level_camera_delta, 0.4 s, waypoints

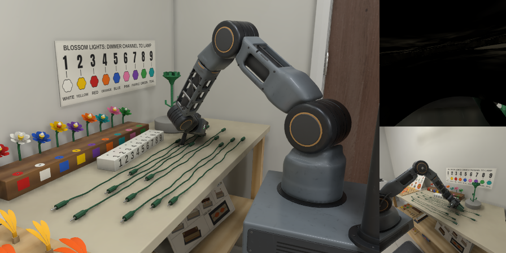R 42 343 1233, 39 48 79, -90 0 44, 10. Base. Camera 366, 0 25 97, 100 0 0

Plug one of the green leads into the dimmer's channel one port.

R485480490493508504490 B500500500
